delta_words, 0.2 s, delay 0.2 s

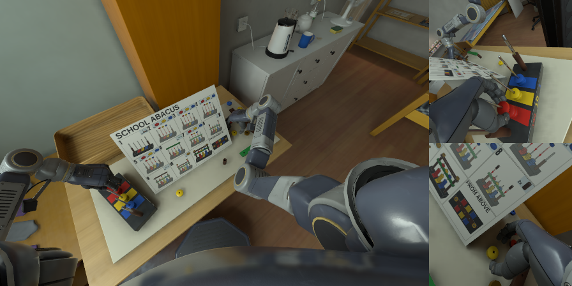R 105 639 489, 0 100 0, -87 0 49, 47, tips 15 16 125, 23 78 126, 6 78 126, -10 41 66, -21 39 60. L -388 584 175, 1 100 0, -99 0 -14, 22, tips 15 -28 124, 24 -64 125, 6 -66 125, -10 -43 56, -22 -42 50. Base. Head -11 57. Camera 689, 0 84 54, 100 0 0

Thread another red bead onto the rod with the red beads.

R right 0 open 1t500500500i500500500m500500500r500500500l500500500 L down 5 tipaway 0 close 15t501489498i499505499m500506498r500500500l501501501 E499500
